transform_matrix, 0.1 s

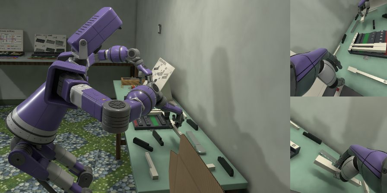R 552 -201 915, 16 -1 -99, 99 0 16, 8, tips 15 33 125, 24 56 126, 7 57 125, -10 42 56. L 498 305 972, 0 0 -100, -77 64 0, 27, tips 15 -26 124, 24 -68 125, 6 -68 125, -10 -40 66. Base. Camera 191 -1229 1415, 19 93 -32, 98 -18 5
right matrix: 0.000 0.988 0.157 0.552 1.000 0.001 -0.007 -0.201 -0.007 0.157 -0.988 0.915; gripper: 0.008; thumb: 0.015 0.033 0.125; index: 0.024 0.056 0.126; middle: 0.007 0.057 0.125; ring: -0.010 0.042 0.056
left matrix: -0.642 -0.767 -0.004 0.498 -0.767 0.642 -0.002 0.305 0.004 0.002 -1.000 0.972; gripper: 0.027; thumb: 0.015 -0.026 0.124; index: 0.024 -0.068 0.125; middle: 0.006 -0.068 0.125; ring: -0.010 -0.040 0.066
base: 0.000 0.000 0.000

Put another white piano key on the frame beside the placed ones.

right matrix: 0.061 0.985 0.163 0.551 0.998 -0.061 -0.011 -0.197 -0.001 0.163 -0.987 0.918; gripper: 0.000; thumb: 0.016 0.046 0.121; index: 0.022 0.048 0.123; middle: 0.006 0.052 0.123
left index: 0.024 -0.067 0.125; ring: -0.010 -0.040 0.065
